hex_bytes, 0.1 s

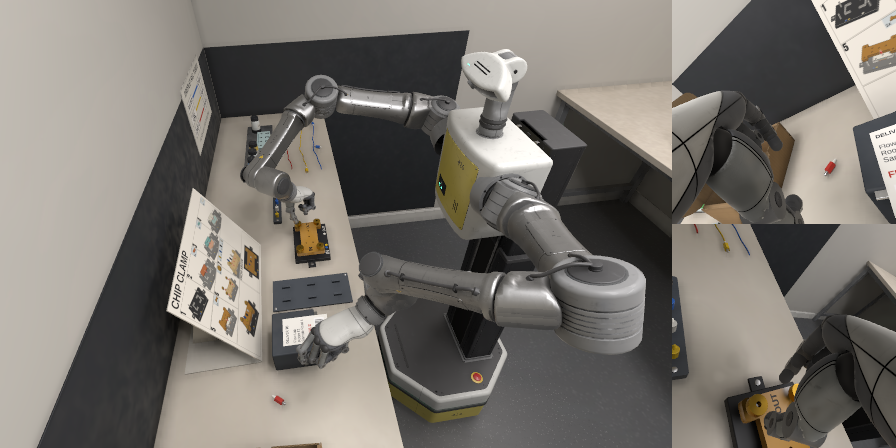R -137 808 930, 0 100 -1, 59 1 81, 20, tips 14 25 134, 17 77 135, 7 46 80, -11 44 71. L -51 749 395, -30 94 -16, 83 33 45, 34, tips 14 -16 125, 16 -86 127, 7 -47 80, -11 -43 71. Base. Camera 891, -2 67 74, 100 2 0

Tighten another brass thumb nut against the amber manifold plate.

7DE81F7FC8048075CBCE9800800800800800800800800800800800800800800800800800800ABD800800800800800800800800800800800800800800800
